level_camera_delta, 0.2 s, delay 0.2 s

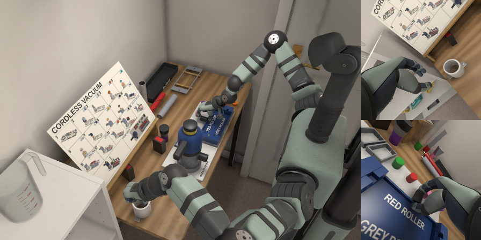R 111 1052 1043, -2 100 1, -89 -2 45, 23, tips 11 19 104, 18 57 105, 6 54 103, -9 36 47. L -139 891 514, 1 100 0, 91 -1 -41, 26, tips 13 -20 105, 20 -58 106, 6 -58 105, -9 -34 55. Base. Camera 1092, 0 71 70, 100 0 0

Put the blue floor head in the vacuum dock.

R497509499500500495485t503529490i500486496m499490497r500500500 L500500500500500500501t500500500i500500500m500500500r500500500 B500500500
